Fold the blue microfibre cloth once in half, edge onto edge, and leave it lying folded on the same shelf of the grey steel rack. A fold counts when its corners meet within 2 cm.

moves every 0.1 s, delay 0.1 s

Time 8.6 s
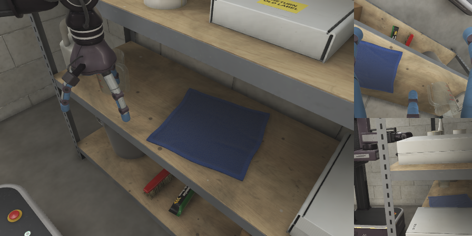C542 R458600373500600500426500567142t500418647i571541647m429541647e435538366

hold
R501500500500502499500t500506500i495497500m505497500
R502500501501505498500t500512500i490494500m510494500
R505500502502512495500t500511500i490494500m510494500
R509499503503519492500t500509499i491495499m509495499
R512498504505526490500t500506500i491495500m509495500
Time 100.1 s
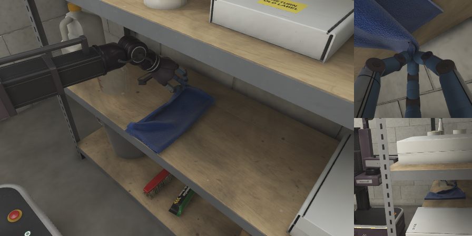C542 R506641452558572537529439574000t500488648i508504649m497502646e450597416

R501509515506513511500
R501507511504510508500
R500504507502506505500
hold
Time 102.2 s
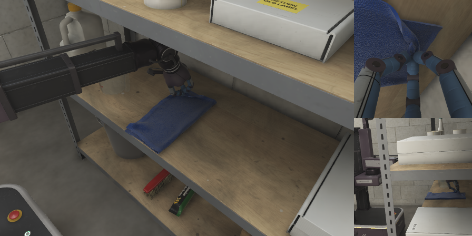C542 R507652455525590536566457561000t500488648i508504649m498501646e471597419

R500508509494500509500
R500506507495500507500
R499504505
hold
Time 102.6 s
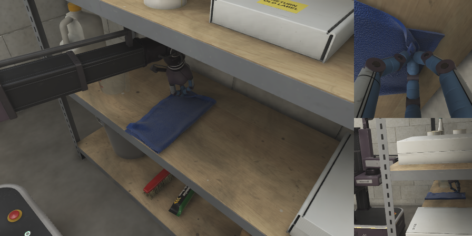C542 R507655457517594530570467563000t500488648i508504649m498501646e476597425

hold
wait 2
R500501502499500501500
R500502505498500502500
R501503509497500502500
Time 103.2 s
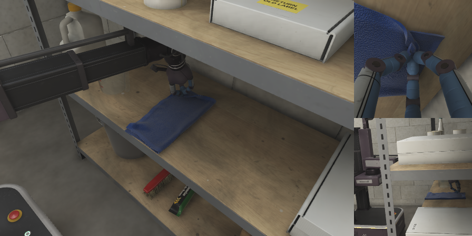C542 R507655457516594529570468564000t500488648i508504649m498501646e476597426

R501503510496500502500
R501503510497500502500
R501502508497500502500i485492491
Rt500507495i490495493m504498496
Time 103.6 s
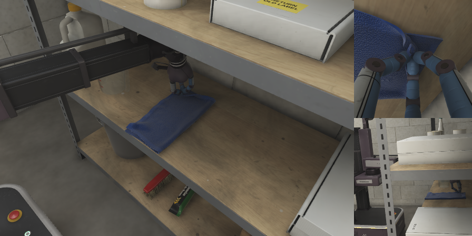C542 R507656461514596526571472565000t500488648i508504649m498501646e478597431

Rt500498498i501501497m493504500
Rt500492499i509506498m485508501
Rt500491500i510506499m484509502
Rt500492500i510506500m489507501
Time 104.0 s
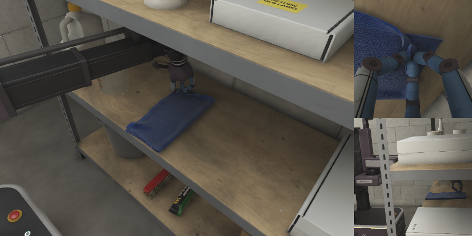C542 R507656461513596525571474565016t500482647i513508646m487507646e479597432

Rt500497500i505503501
hold
Rt500498500i502501500m498501500
R499500503
R499500507
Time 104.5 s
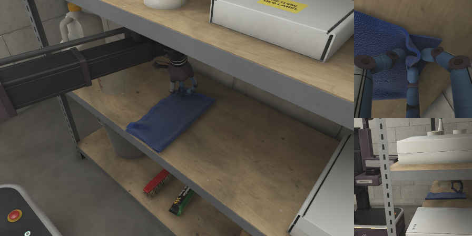C542 R507656461513596525571474565027t500478647i519511647m481511646e479597432

R499499514500500499500
R499499519500501498500
R497496522503501494500
R494493520506501490500
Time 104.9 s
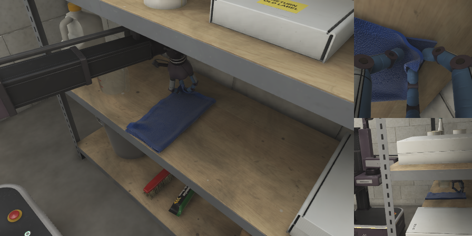C542 R507656466514596525571473565029t500477647i520512647m481511646e477597437

R491488514509501484500
R490484508510502481500
R490481502509502480500
R492481499508502481500
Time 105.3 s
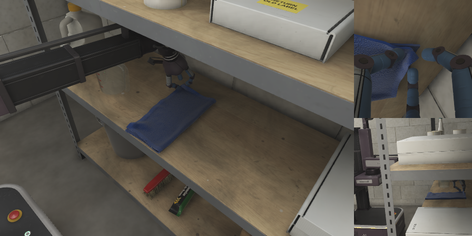C542 R505652471530589533566455561029t500477647i520512647m481511646e464597434

R493484498506501485500
R495488498504501489500
R498493499
hold
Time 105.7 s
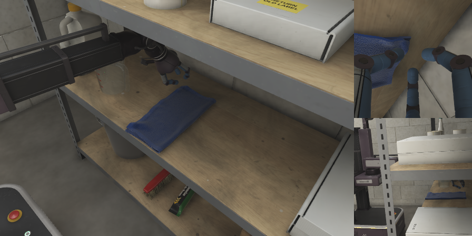C542 R503647470545581538558441556029t500477647i520512647m481511646e456597431

R500499500
hold
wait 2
R498500492t500503500i498499500m502499500
R494500482499499499500t500505500i496498500m504498500
